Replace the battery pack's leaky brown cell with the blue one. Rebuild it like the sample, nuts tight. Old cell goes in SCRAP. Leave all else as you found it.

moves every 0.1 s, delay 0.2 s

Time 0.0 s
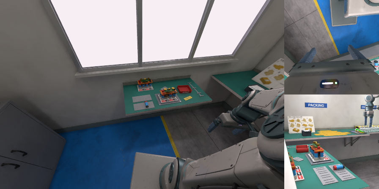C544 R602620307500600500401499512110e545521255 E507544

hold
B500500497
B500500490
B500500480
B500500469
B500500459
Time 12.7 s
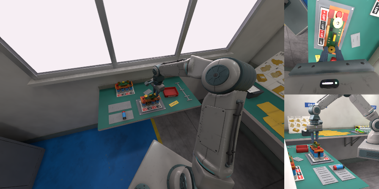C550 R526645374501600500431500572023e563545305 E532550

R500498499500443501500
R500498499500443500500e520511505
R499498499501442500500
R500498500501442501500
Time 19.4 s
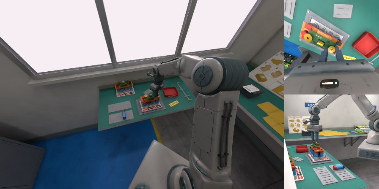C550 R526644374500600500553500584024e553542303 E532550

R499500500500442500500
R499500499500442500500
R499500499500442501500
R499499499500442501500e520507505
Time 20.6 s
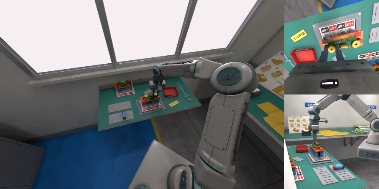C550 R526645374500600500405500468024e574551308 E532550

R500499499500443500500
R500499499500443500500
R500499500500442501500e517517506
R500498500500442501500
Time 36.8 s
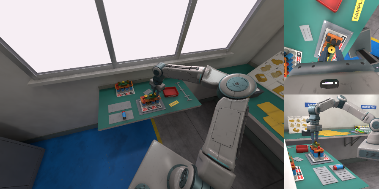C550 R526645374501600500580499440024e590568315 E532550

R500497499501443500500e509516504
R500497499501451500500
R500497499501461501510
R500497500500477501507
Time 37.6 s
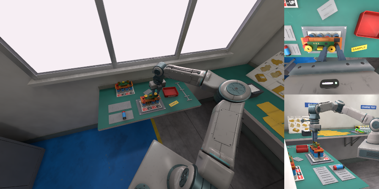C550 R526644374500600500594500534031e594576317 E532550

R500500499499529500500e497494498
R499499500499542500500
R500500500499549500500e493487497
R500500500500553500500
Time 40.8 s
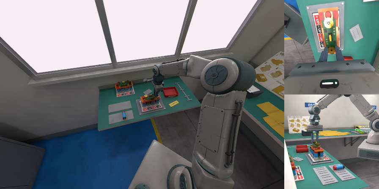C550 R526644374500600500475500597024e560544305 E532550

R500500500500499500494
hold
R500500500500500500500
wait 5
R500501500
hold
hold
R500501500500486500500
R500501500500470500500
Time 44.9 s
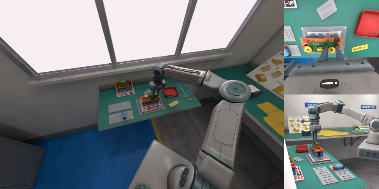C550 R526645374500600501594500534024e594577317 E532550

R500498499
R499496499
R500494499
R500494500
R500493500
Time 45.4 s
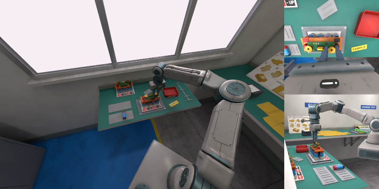C550 R526643374500600500594499533024e594576317 E532550

R500493500
R500494500
hold
hold
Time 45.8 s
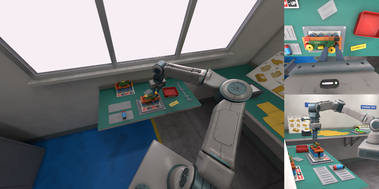C550 R526641374500600500594500533024e594575317 E532550

hold
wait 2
R501496505500511500500e498501501
R502495511500523500500
R503498517499535500500
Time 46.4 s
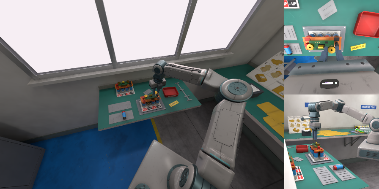C550 R526640374500600500596500528024e593575317 E532550

R504504520499543500500
R503508520500548500500e488499506
R503510519500550500500e489500506
R503510518500551500500e488500506
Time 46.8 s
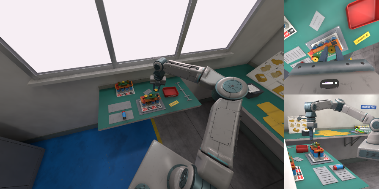C550 R527641382500600500596500471024e588573318 E532550

R503511517500551500500e487499505
R503511515500550500500e487499505
R503511514500551500500e488500505
R503512513500551500500e488502506
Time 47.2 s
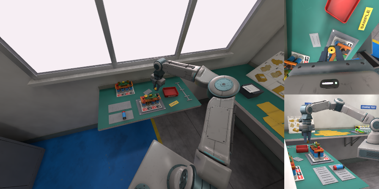C550 R528645389500600500552500415024e583573321 E532550

R502513513499551500500e488503506
R502514512499551500500e487503506
R502514511500551500500e487502506
R502515511500551500500e488503505
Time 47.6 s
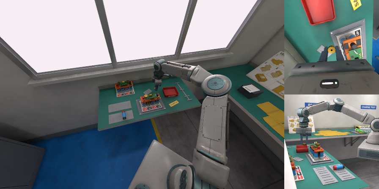C550 R529651395500600500482500402024e578574323 E532550

R502516510500551500500e488504506
R502519509499551500500e488506506
R502520508500550500500e488506507
R501520507500547500500e490507506
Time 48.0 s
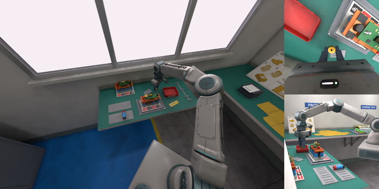C550 R530658399500600500421500439024e573576326 E532550

R501520505500543500500
R501519503500533500500
R500516501500523500500
R500513500500512500500
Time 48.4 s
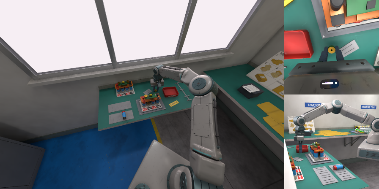C550 R530666401500600500400500495024e569579328 E532550

R500511500
hold
R500502500500499500510
R500500500500499500507
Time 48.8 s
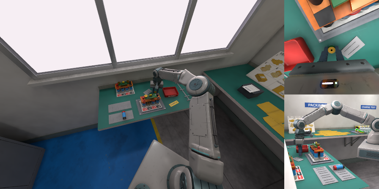C550 R530670402500600500400500506024e568580328 E532550

hold
hold
hold
hold
hold
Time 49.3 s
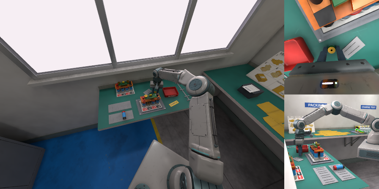C550 R530670402500600500400500505031e568580329 E532550

R500490499500502500500
R499479498500507500500
R495469493500519500500
R491466487500531500500
R486465482499541500500e492467484
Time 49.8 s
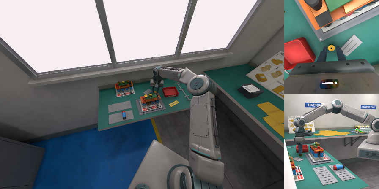C550 R529663400500600500401500517031e567575326 E532550

R484467479499546500500e491467483
R484471478499548500500e488468482
R483474477500549500500e485468480
R482476476500549500500
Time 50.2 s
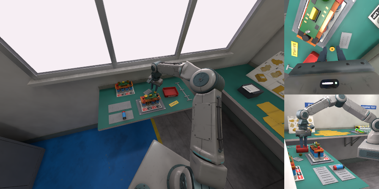C550 R523650392500600500430500572031e563562320 E532550

R482477476499548500500
R481478475499548501500
R480479474499548500500
R479482471500546500500e482476476
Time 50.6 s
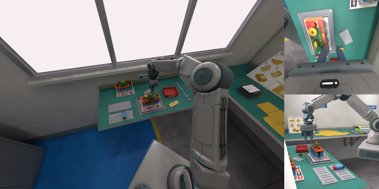C550 R516640382500600500493500600031e556549311 E532550

R478487471500542500500e484479478
R483498476500533500500
R489507485499523500500
R495509493499512500500
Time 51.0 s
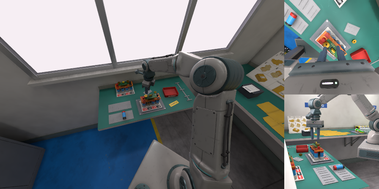C550 R508635371500600501549499587031e548541302 E532550

hold
hold
hold
hold
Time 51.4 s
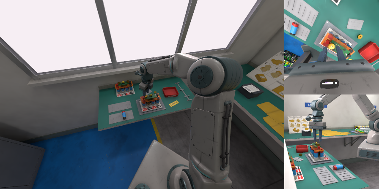C550 R506638369500600500558500581031e547540301 E532550

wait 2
R501508499
R502515498
R502518498
R501515499
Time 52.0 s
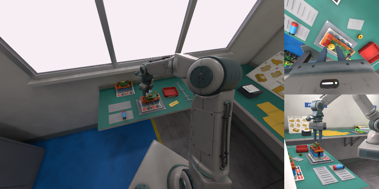C550 R507641369500600500558500581031e547541302 E532550

R500509499
hold
hold
R500499500500500500484
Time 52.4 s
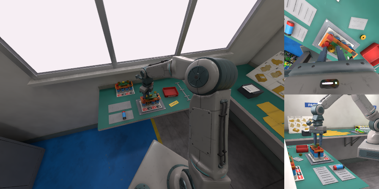C550 R507645368500600500558500581031e547542304 E532550

hold
hold
hold
hold
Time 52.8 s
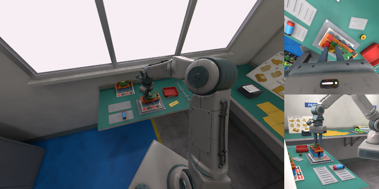C550 R507645368500600500558500581024e547542304 E532550

hold
R500500500500486500500
R500500500500470500500
R500500500500455500500e515505506
R500500500501447500500
R500500500501443501500
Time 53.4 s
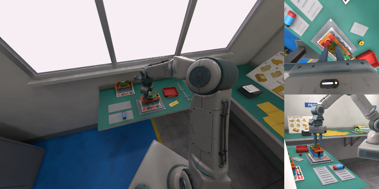C550 R507645368500600500525500597024e550543305 E532550

R499499499500442501500
R499499499500442500500e519509507
R500499499500442500500
R500499499500442501500
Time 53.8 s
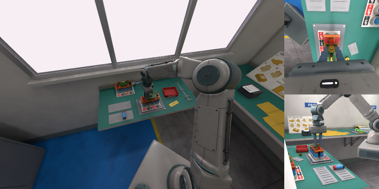C550 R507645369501600500446500584024e557546308 E532550

R500499498500442501500
R500499498500443501500e519512508
R500499498500443501500
R501499498500442501500
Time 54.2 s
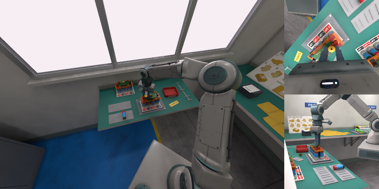C550 R507645369501600500402501517024e564551311 E532550

R501499498500442501500e519515508
R501499498500442500500
R501499498500442500500
R502499498500442500500e516517508
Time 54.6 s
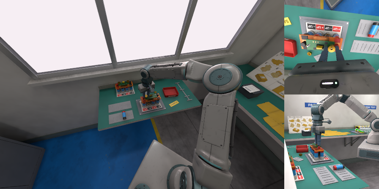C550 R507645369500600500421500439024e570556314 E532550

R502498498500442500500
R502499499500443500500
R502499499501443500500e513518507
R502498499501442500500
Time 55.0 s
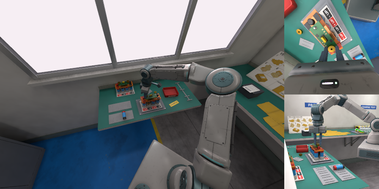C550 R507645368500600500491500400024e576563317 E532550

R502498499501442500500
R502498500501442500500e510517506
R502498500501442500500
R501499500501442500500e509517506
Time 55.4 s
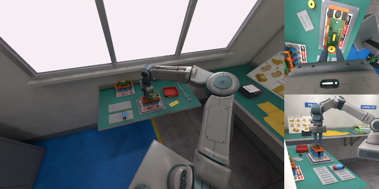C550 R507644368500600500568500426024e580570321 E532550

R501499501501443501500
R501499501501443501500e507517505
R501498501501444501500
R501499500501450501500e506514503
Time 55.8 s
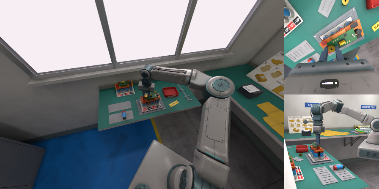C550 R507645368500600499600500499024e583578323 E532550

R501498500501461501510
R501498500501477501507
hold
hold
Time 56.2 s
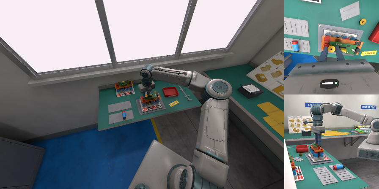C550 R507644368500600500585500553031e584581324 E532550

R499501500499503500500
R499500499499515500500
R500500499500529500500e498494499
R500500499500543500500
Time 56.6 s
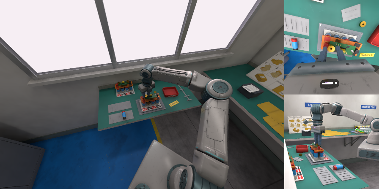C550 R507644368500600500588500547031e584581324 E532550

R500500500499552500500e496487496
R500500500499557500500
R500500500499558500500e494485495
R500499500499558500500
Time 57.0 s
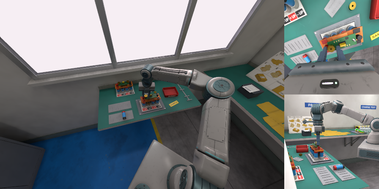C550 R507644368500600500598500479031e583576322 E532550

R500500500499558500500e493485495
R500500500499558499500
R500500500499557499500
R500499500500557500500e490483493
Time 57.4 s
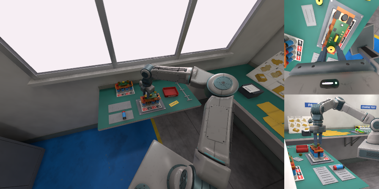C550 R507645368500600500551500414031e579569320 E532550

R500499500500558500500
R501500500499558500500e490485493
R500500500499558500500
R500500500499558500500
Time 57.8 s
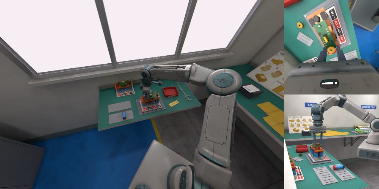C550 R507644369500600500471500404031e575562317 E532550

R500500500499558500500e487484492
R500500500500557500500
R501500500500557500500e486486493
R500500499499558500500
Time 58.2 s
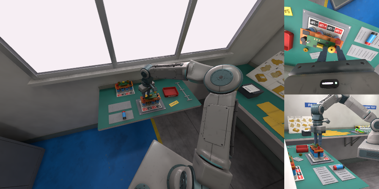C550 R507645368500600500410500457031e569555313 E532550

R500500500499558500500
R500500500499558500500e484489492
R500499499499557500500
R500500500499557500500
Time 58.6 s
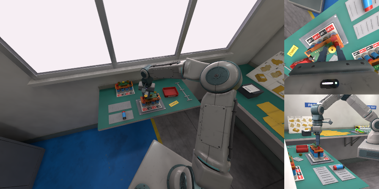C550 R507644368500600500407500537031e562550310 E532550

R500500500500558499500e483490493
R500500500500558499500
R501500500500558500500
R500500500500557500500
